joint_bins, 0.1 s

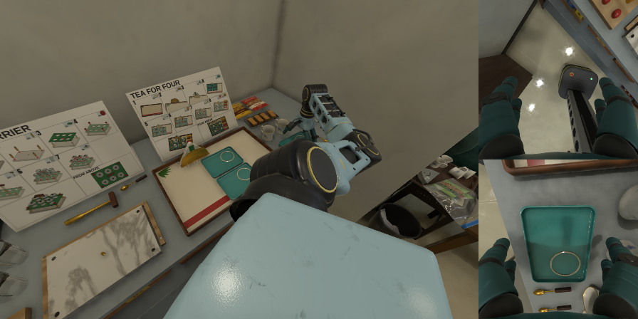R joints -52 46 73 70 62 -93 -28, 70 -728 856, 0 1 -100, 84 -54 0, 112, tips 19 -74 126, 19 74 126, -19 74 126, -19 -74 126. L joints 58 88 -44 130 -82 101 -35, 346 330 1032, 0 0 -100, 22 -98 0, 112, tips 19 66 131, 19 -66 131, -19 -66 131, -19 66 131. Torso joints 702. Base. Head -67 49. Camera 82 -72 1399, 26 -60 -75, -92 -40 0

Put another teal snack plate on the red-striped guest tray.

129 129 127 124 128 131 125 254 128 128 128 128 128 128 128 128 128 128 128 128 128 128 128 128 128 128 128 255 128 128 128 128 128 128 128 128 128 128 128 128 128 128 128 128 128 128
